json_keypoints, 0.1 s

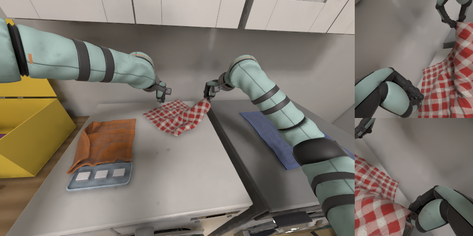R 688 -223 206, 15 3 -99, 97 18 15, 0, tips 11 38 102, 18 45 105, 4 45 104. L 687 -17 208, 15 -5 -99, -92 35 -16, 0, tips 9 -34 102, 18 -39 104, 3 -41 105. Base. Head -8 22. Camera 246 -14 473, 76 -13 -63, -13 -99 4
{"right": {"points": [670.1, -226.7, 325.0, 678.4, -224.3, 204.9, 697.8, -220.7, 207.9], "thumb": [11.2, 38.2, 101.7], "index": [18.2, 44.8, 104.8], "middle": [4.3, 44.9, 103.8]}, "left": {"points": [669.8, -11.3, 326.0, 678.2, -13.9, 205.9, 696.7, -20.9, 209.1], "thumb": [9.3, -33.8, 101.9], "index": [17.9, -38.8, 104.4], "middle": [3.1, -41.4, 105.3]}, "base": [0.0, 0.0, 0.000], "head": [-0.139, 0.385]}

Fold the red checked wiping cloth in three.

{"right": {"points": [670.2, -226.6, 325.0, 678.4, -224.2, 204.9, 697.9, -220.6, 208.0], "thumb": [17.1, 63.2, 86.6], "index": [15.9, 25.2, 93.7], "middle": [4.3, 36.4, 99.5]}, "left": {"points": [666.0, -14.9, 323.6, 673.3, -17.0, 203.4, 692.0, -23.6, 206.3], "thumb": [9.6, -34.3, 101.6], "index": [17.8, -38.3, 104.5], "middle": [3.3, -39.8, 104.1]}}
